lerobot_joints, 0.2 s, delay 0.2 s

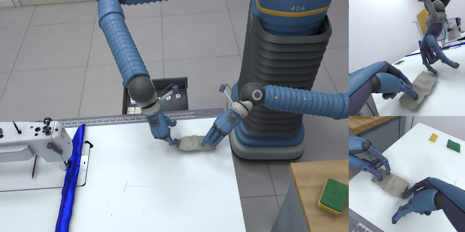R joints 121 80 -120 105 105 -62 26, 618 -508 140, -41 34 -85, 91 8 -41, 32, tips 16 8 144, 14 76 142, 6 35 79, -9 31 70. L joints 68 3 -75 98 14 -55 75, 660 -396 131, 17 -55 -82, -82 38 -42, 5, tips 15 -26 144, 15 -58 143, 6 -34 81, -9 -31 70. Torso joints 230. Camera 1383 -429 1148, -64 -6 -77, -3 100 -5
{"right_j1.pos": 120.9, "right_j2.pos": 80.0, "right_j3.pos": -120.3, "right_j4.pos": 104.9, "right_j5.pos": 104.5, "right_j6.pos": -61.6, "right_j7.pos": 25.7, "right_grip.pos": 28, "right_thumb_x.pos": 15.6, "right_thumb_y.pos": 8.2, "right_thumb_z.pos": 144.1, "right_index_x.pos": 14.1, "right_index_y.pos": 76.1, "right_index_z.pos": 142.3, "right_middle_x.pos": 6.0, "right_middle_y.pos": 34.9, "right_middle_z.pos": 79.3, "right_ring_x.pos": -8.7, "right_ring_y.pos": 31.2, "right_ring_z.pos": 70.2, "left_j1.pos": 68.2, "left_j2.pos": 3.0, "left_j3.pos": -75.4, "left_j4.pos": 98.5, "left_j5.pos": 13.8, "left_j6.pos": -55.1, "left_j7.pos": 74.7, "left_grip.pos": 5, "left_thumb_x.pos": 14.9, "left_thumb_y.pos": -25.7, "left_thumb_z.pos": 144.3, "left_index_x.pos": 15.0, "left_index_y.pos": -57.8, "left_index_z.pos": 142.6, "left_middle_x.pos": 6.0, "left_middle_y.pos": -34.3, "left_middle_z.pos": 80.8, "left_ring_x.pos": -8.7, "left_ring_y.pos": -31.3, "left_ring_z.pos": 70.3, "t1.pos": 229.5}

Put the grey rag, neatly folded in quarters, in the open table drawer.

{"right_j1.pos": 119.9, "right_j2.pos": 79.3, "right_j3.pos": -120.2, "right_j4.pos": 103.8, "right_j5.pos": 105.0, "right_j6.pos": -61.1, "right_j7.pos": 25.0, "right_grip.pos": 27, "right_thumb_x.pos": 14.7, "right_thumb_y.pos": 8.6, "right_thumb_z.pos": 144.1, "right_index_x.pos": 14.7, "right_index_y.pos": 74.4, "right_index_z.pos": 142.3, "right_middle_x.pos": 6.1, "right_middle_y.pos": 34.7, "right_middle_z.pos": 80.2, "right_ring_x.pos": -8.7, "right_ring_y.pos": 31.2, "right_ring_z.pos": 70.3, "left_j1.pos": 67.9, "left_j2.pos": 3.1, "left_j3.pos": -75.6, "left_j4.pos": 98.3, "left_j5.pos": 13.4, "left_j6.pos": -54.9, "left_j7.pos": 74.7, "left_grip.pos": 11, "left_thumb_x.pos": 8.8, "left_thumb_y.pos": -14.6, "left_thumb_z.pos": 142.5, "left_index_x.pos": 14.8, "left_index_y.pos": -57.4, "left_index_z.pos": 142.6, "left_middle_x.pos": 6.1, "left_middle_y.pos": -34.9, "left_middle_z.pos": 81.2, "left_ring_x.pos": -8.8, "left_ring_y.pos": -31.8, "left_ring_z.pos": 70.0, "t1.pos": 229.2}
